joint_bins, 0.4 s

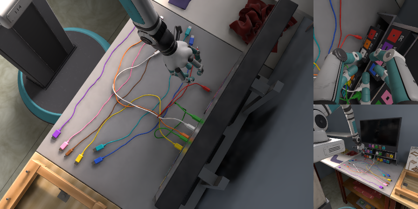R joints -14 53 109 11 -19 30, 664 140 170, 60 9 -80, 72 -49 49, 38, tips 0 -27 147, 25 -8 147, 16 22 147, -16 22 147, -25 -8 146. Torso joints 875. Base. Camera 748 -244 1274, -11 19 -98, 85 53 1

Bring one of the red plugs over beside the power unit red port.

117 162 91 202 124 91 61 128 128 128 128 128 128 128 128 128 128 128 128 128 128 128 128 128 128 128
